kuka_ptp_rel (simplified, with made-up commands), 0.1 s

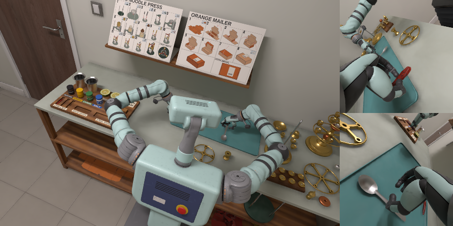R joints 92 57 -70 72 144 -79 -39, 625 -158 56, 0 0 -100, 2 100 0, 10, tips 14 23 91, 15 55 92, 5 37 63. L joints 78 69 -46 100 139 -88 -19, 532 173 107, 0 0 -100, 0 100 0, 3, tips 15 -27 91, 15 -47 92, 5 -38 54. Torso joints 123. Base. Camera -387 -58 1056, 69 19 -70, 35 -93 9

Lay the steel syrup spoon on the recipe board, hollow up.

R: PTP_REL {A1 0.01, A2 -0.10, A3 0.00, A4 -0.18, A5 0.03, A6 -0.06, A7 -0.06}
R: GRIP(9.6)
L: PTP_REL {A1 0.01, A2 -0.03, A3 -0.01, A4 -0.06, A5 0.00, A6 -0.02, A7 -0.02}
L: GRIP(0.0)
